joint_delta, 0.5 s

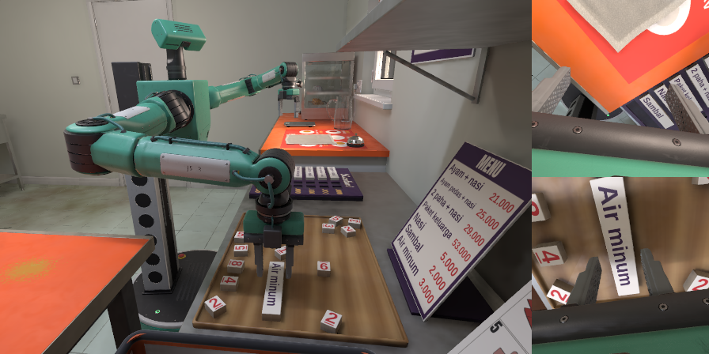R joints 116 98 -120 85 87 -86 -95, 398 -747 60, 0 0 -100, 99 -13 0, 46. L joints 102 52 -84 111 -77 102 -84, 520 240 254, 0 0 -100, 56 -83 0, 110. Torso joints 565. Base. Camera 376 -1247 424, 2 95 -32, 100 -2 -2

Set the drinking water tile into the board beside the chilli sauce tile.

R499501502505499499504500 B500500500
